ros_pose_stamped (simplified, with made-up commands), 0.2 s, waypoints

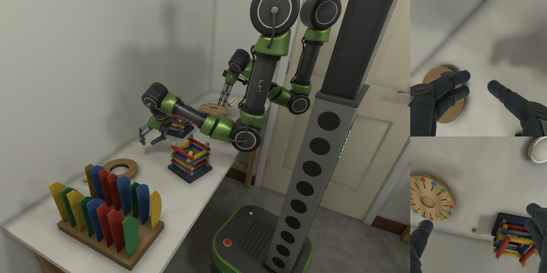R 410 -96 973, 30 0 -95, -45 88 -14, 125, tips 0 -72 145, 12 71 146, -12 70 146. L 476 354 870, 47 20 -86, -41 -81 -41, 23, tips 0 21 145, 12 -20 147, -12 -19 147. Base. Camera -204 877 1381, 52 -70 -50, -78 -62 5
right_pose: {position: {x: 0.4104, y: -0.0956, z: 0.9725}, orientation: {x: -0.241, y: 0.958, z: -0.036, w: 0.149}}
right_gripper: {position: 0.1251}
right_thumb: {thumb_x: 0.0000, thumb_y: -0.0716, thumb_z: 0.1454}
right_index: {index_x: 0.0115, index_y: 0.0708, index_z: 0.1465}
right_middle: {middle_x: -0.0115, middle_y: 0.0704, middle_z: 0.1464}
left_pose: {position: {x: 0.4762, y: 0.3538, z: 0.8697}, orientation: {x: -0.929, y: 0.258, z: -0.208, w: 0.163}}
left_gripper: {position: 0.0232}
left_thumb: {thumb_x: 0.0000, thumb_y: 0.0208, thumb_z: 0.1452}
left_index: {index_x: 0.0115, index_y: -0.0196, index_z: 0.1465}
left_middle: {middle_x: -0.0115, middle_y: -0.0194, middle_z: 0.1466}
base: {forward: 0.0000, left: 0.0000, turn_left: 0.000}

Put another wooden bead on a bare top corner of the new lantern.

right_pose: {position: {x: 0.4105, y: -0.0955, z: 0.9725}, orientation: {x: -0.241, y: 0.958, z: -0.036, w: 0.149}}
right_thumb: {thumb_x: 0.0000, thumb_y: -0.0720, thumb_z: 0.1455}
right_index: {index_x: 0.0115, index_y: 0.0704, index_z: 0.1462}
right_middle: {middle_x: -0.0115, middle_y: 0.0705, middle_z: 0.1463}
left_pose: {position: {x: 0.4764, y: 0.3842, z: 0.8630}, orientation: {x: -0.836, y: 0.453, z: -0.189, w: 0.247}}
left_gripper: {position: 0.0233}
left_thumb: {thumb_x: 0.0000, thumb_y: 0.0205, thumb_z: 0.1452}
left_index: {index_x: 0.0115, index_y: -0.0197, index_z: 0.1464}
left_middle: {middle_x: -0.0115, middle_y: -0.0188, middle_z: 0.1465}
base: {forward: 0.0001, left: 0.0000, turn_left: 0.000}
